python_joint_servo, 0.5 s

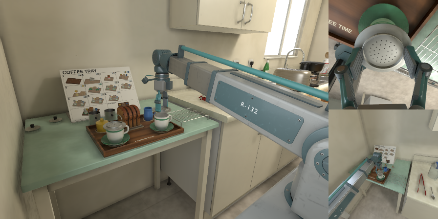R joints 4 100 102 102 0 -100 -34, 702 -46 124, 0 0 -100, 50 -87 0, 66. Torso joints 616. Base. Camera 20 427 398, 77 -55 -33, -58 -82 1
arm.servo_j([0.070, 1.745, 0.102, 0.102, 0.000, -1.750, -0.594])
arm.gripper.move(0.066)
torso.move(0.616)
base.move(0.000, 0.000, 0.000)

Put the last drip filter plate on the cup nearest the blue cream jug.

arm.servo_j([0.070, 1.707, 0.100, 0.100, 0.000, -1.711, -0.595])
arm.gripper.move(0.055)
